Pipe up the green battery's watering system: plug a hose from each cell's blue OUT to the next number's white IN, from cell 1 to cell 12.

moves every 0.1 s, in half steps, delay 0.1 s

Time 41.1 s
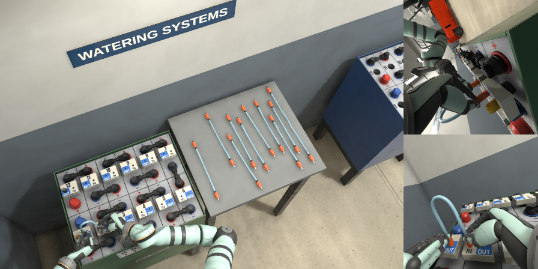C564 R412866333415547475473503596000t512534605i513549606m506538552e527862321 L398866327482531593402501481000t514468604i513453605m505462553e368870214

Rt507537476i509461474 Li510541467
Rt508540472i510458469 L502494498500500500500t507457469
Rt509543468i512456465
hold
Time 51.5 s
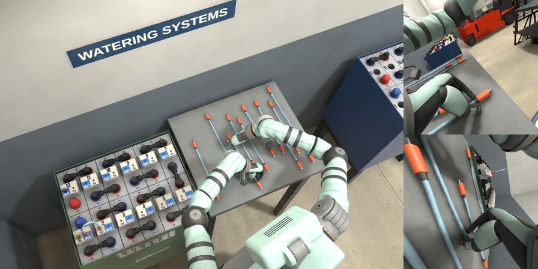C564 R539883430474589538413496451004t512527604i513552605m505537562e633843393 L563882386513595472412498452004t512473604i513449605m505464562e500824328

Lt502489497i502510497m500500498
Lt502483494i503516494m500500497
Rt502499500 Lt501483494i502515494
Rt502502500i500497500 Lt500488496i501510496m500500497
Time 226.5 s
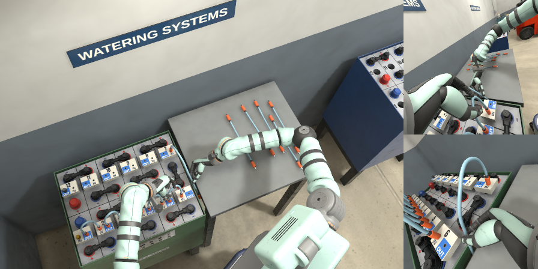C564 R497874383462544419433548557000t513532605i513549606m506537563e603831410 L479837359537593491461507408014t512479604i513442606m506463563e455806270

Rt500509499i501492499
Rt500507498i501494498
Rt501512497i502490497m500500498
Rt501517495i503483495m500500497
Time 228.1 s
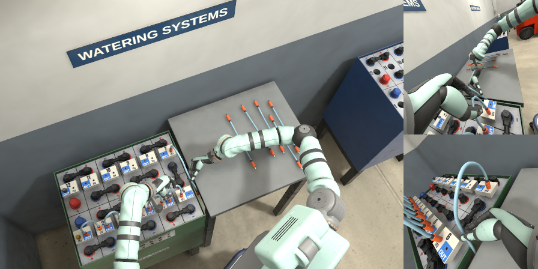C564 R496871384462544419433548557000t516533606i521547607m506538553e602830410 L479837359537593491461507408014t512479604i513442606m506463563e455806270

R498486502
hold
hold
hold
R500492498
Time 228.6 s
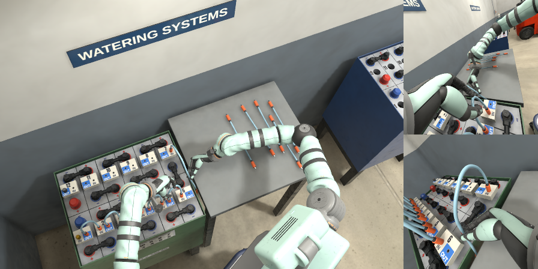C564 R496869385462544419433548557000t517533606i521547607m506538553e602829410 L479837359537593491461507408014t512479604i513442606m506463563e455806269

R500486498
R502478500
R502470500
R502466500
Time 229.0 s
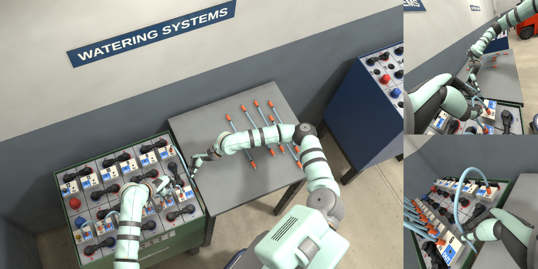C564 R496865385462544419433548557000t517533606i521547607m506538553e602826411 L479837359537593491461507408014t512479604i513442606m506463563e455806269

R502464500
R502464502
R502466502
R502470500
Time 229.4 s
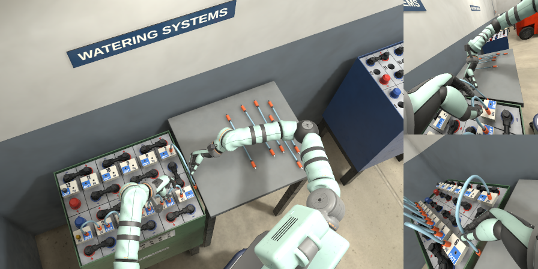C564 R496859386462544419433548557000t517533606i521547607m506538553e603823412 L479837359537593491461507408014t512479604i513442606m506463563e455806269

R504472498
R504478498
R504486500
R502492500
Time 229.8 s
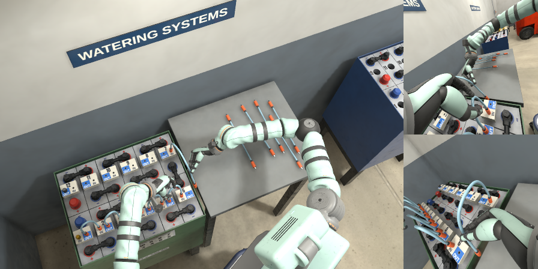C564 R496855386462544419433548557000t517533606i521547607m506538553e604821412 L479837359537593491461507408014t512479604i513442606m506463563e455806269

hold
hold
R502490498
R504482500
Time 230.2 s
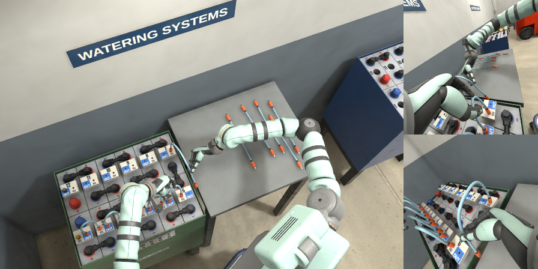C564 R496854386462544419433548557000t517533606i521547607m506538553e604820412 L478837359537593491461507408014t512479604i513442606m506463563e455806269

R510476501
R517476504
R525482512
R532490515
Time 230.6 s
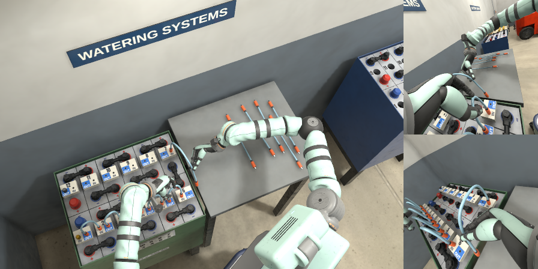C564 R499850387462544419433548557000t517533606i521547607m506538553e606818412 L478837359537593491461507408014t512479604i513442606m506463563e455806269

R532500515
R529508513
R523510512
R515512507
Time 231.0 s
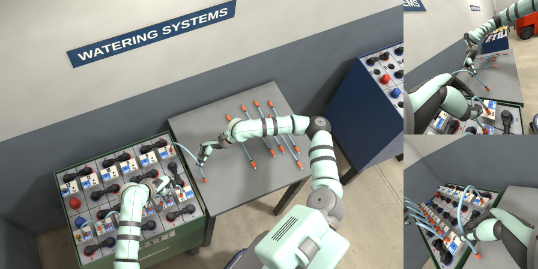C564 R506851391462544419433548557000t517533606i521547607m506538553e613818412 L479837359537593491461507408014t512479604i513442606m506463563e455806269

R508510503
R504506500
hold
hold
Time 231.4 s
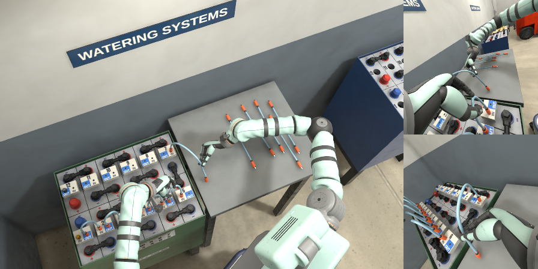C564 R507853392462544419433548557000t517533606i521547607m506538553e614818412 L479837359537593491461507408014t512479604i513442606m506463563e455806270

hold
Rt497517494i495484494m500500501
Rt497507497i494493497m500499504
Rt498496498i495502498m500500505
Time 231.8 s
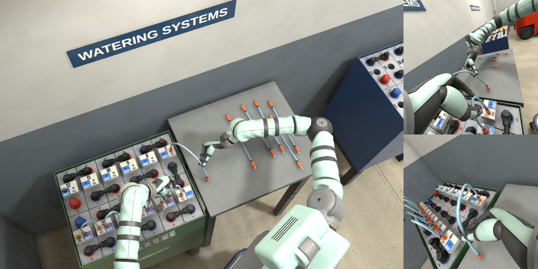C564 R507853392462544419433548557000t513533606i515547607m506538553e614819412 L479837359536593491461507408014t512479604i513442606m506463563e455806270

Rt501493498i499506499m500498507
Rt501494498i500507498m500499506
Rt501494498i500507498
Rt500498500i499503500
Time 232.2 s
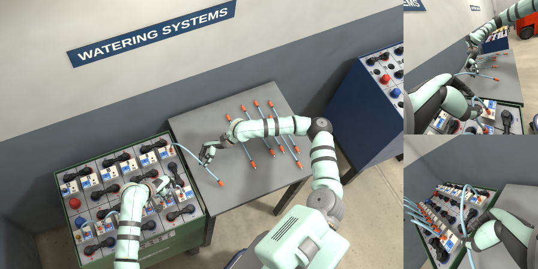C564 R507853392462544419433548557006t513526604i513553604m506536561e614819412 L479837359537593491461507408014t512479604i513442606m506463563e455806270

Ri500500501
Ri500499501
hold
hold
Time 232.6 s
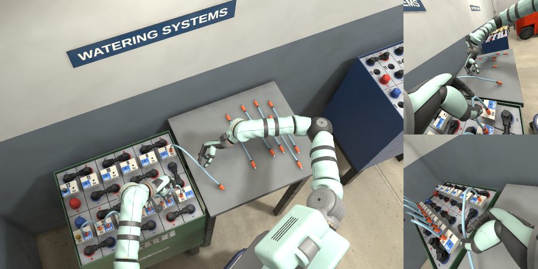C564 R507853392462544419433548557007t513525604i513553605m506536562e614819412 L479837359537593491461507408014t512479604i513442606m506463563e455806270

hold
R502500496502500500500
R502504496502500504500
R503514494503502510500
R505526489505502514500
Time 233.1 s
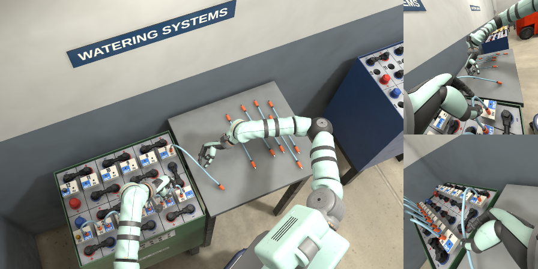C564 R507855392461544419432546558007t513525604i513553605m506536562e614819412 L479837359537593491461507408014t512479604i513442606m506463563e455806270

R507534487508502517500
R509538485510504521500
R509536487508504521500
R507530489508502517500e511526493
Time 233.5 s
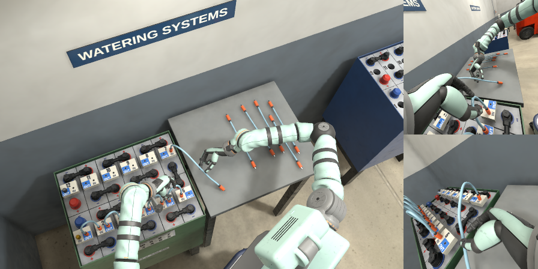C564 R508864389452542423428531562007t513525604i513553605m506536562e620827410 L479837359537593491461507408014t512479604i513442606m506463563e455806270

R505520491505502512500
hold
hold
hold
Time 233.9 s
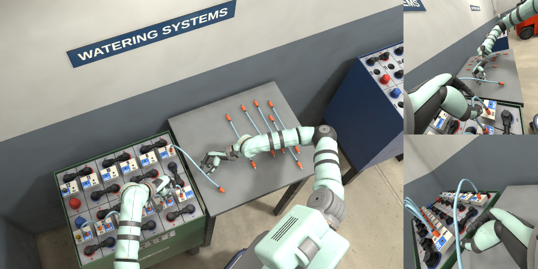C564 R509867389449541425427526563007t513525604i513553605m506536562e621829409 L479837359537593491461507408014t512479604i513442606m506463563e455806270

hold
hold
R502498500497502492500
R506498501494502482500t500505499i500496499
R512498503494502478500t500502500i500498500
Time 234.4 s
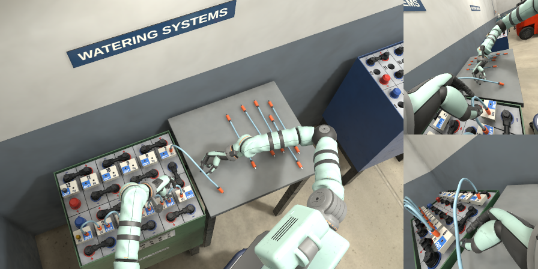C564 R509867389450542424428528563007t513525604i513553605m506536562e621828409 L479837359536593491461507408014t512479604i513442606m506463563e455806270

R518498504494504478500t500503499i500497499
R528502499492504479500t500499500i500501500
R538506494492504479500
R541508488494504478500i500501501
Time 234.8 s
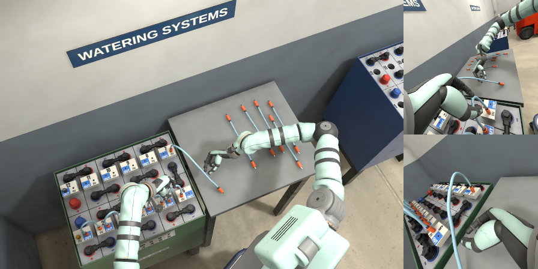C564 R513868390455545423435543563003t513528604i513551605m506536562e621823410 L479837359537593491461507408014t512479604i513442606m506463563e455806270

R543510484494502476500
R536510480492502477500
R528510479492502479500
R520508482494502478500
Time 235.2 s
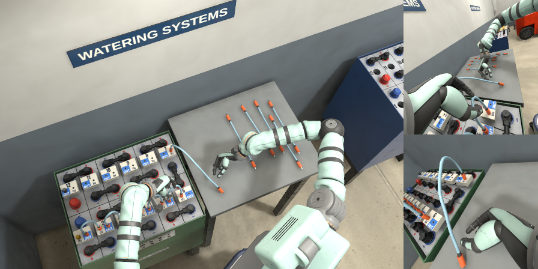C564 R523871386461548421447558562005t513527604i513552606m506536562e625817410 L479837359536593491461507408014t512479604i513442606m506463563e455806270

R513506487494504478500
R505502489492504479500
R499500492492502481500
R498498496497502488500
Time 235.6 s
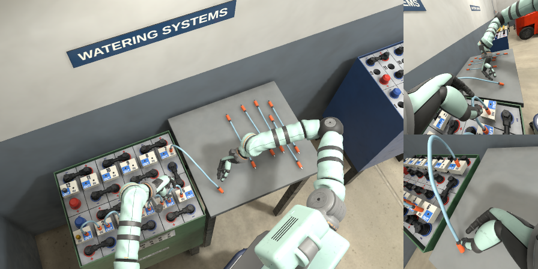C564 R525873384467549419459569559005t513527604i513552606m506536562e621816411 L479837359536593491461507408014t512479604i513442606m506463563e455806270

R500498498500500496500
hold
hold
R498510480502500502500
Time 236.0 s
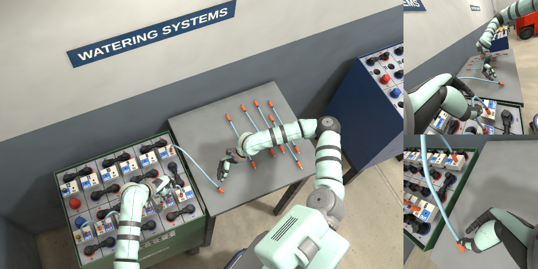C564 R525873384469549419462571559005t513527604i513552606m506536562e621816411 L479837359537593491461507408014t512479604i513442606m506463563e455806270

R497522464505500506500
R493518467505500506500
R490508475505502506500
R493502487
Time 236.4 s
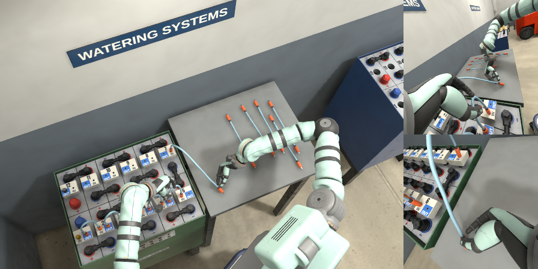C564 R524877378467551420459569560005t513527604i513552606m506536562e619819411 L479837359537593491461507408014t512479604i513442606m506463563e455806270

R497500492
hold
hold
R502496498
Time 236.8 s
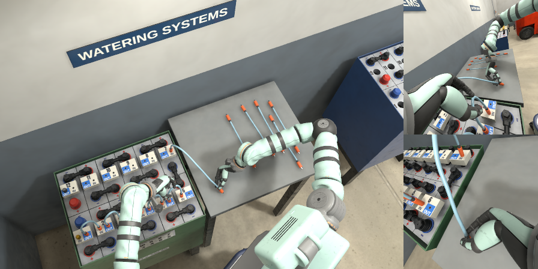C564 R523877377466551421459568561005t513527604i513552606m506536562e618820411 L479837359537593491461507408014t512479604i513442606m506463563e455806270

hold
Rt500502501i500497500
Rt500504501i500494500
Rt500505500
Rt500506500i501494500
Rt500504499i501496499
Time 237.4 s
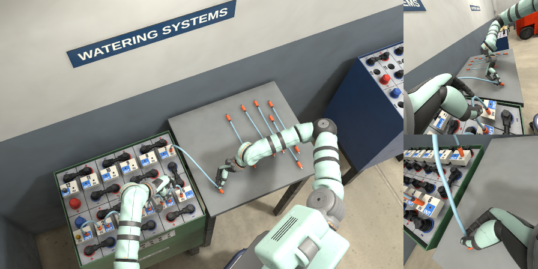C564 R523877377466551421459568561001t513529605i513548606m506536562e618820411 L479837359537593491461507408014t512479604i513442606m506463563e455806270

Rt501509497i502491497m500500499
Rt501515495i502485494m500500497
Rt501517495i502486495
Rm500500497
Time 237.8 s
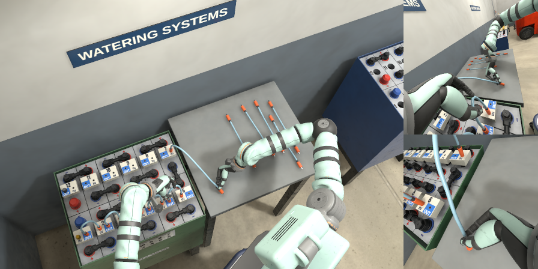C564 R523877377466551421459568561000t513528605i514545606m506536560e618820411 L479837359537593491461507408014t512479604i513442606m506463563e455806270

Rm500500497
hold
Rm500500497
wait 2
Rt501517495m500500498
